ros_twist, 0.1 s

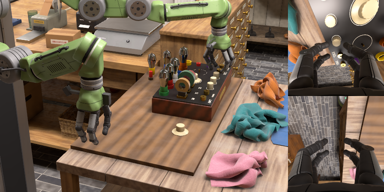R 473 -268 169, 0 0 -100, 0 100 0, 40, tips 18 -28 146, 18 28 146, -18 28 146, -18 -28 146. L 662 463 129, 4 12 -99, -97 26 0, 34, tips 18 26 146, 18 -25 147, -18 -24 147, -18 24 147. Base. Camera 1019 -1263 821, -33 84 -43, 93 37 0

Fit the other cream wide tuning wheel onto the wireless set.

right_twist: {linear: {x: 0.000, y: 0.000, z: 0.000}, angular: {x: 0.00, y: 0.00, z: 0.00}}
right_gripper: {position: 0.040}
right_thumb: {thumb_x: 0.000, thumb_y: 0.000, thumb_z: 0.000}
right_index: {index_x: 0.000, index_y: 0.000, index_z: 0.000}
right_middle: {middle_x: 0.000, middle_y: 0.000, middle_z: 0.000}
right_ring: {ring_x: 0.000, ring_y: 0.000, ring_z: 0.000}
left_twist: {linear: {x: -0.016, y: -0.137, z: 0.148}, angular: {x: 0.00, y: 0.00, z: 0.00}}
left_gripper: {position: 0.040}
left_thumb: {thumb_x: 0.000, thumb_y: 0.000, thumb_z: 0.000}
left_index: {index_x: 0.000, index_y: 0.000, index_z: 0.000}
left_middle: {middle_x: 0.000, middle_y: 0.000, middle_z: 0.000}
left_ring: {ring_x: 0.000, ring_y: 0.000, ring_z: 0.000}
cmd_vel: {linear: {x: 0.000, y: 0.000}, angular: {z: 0.00}}
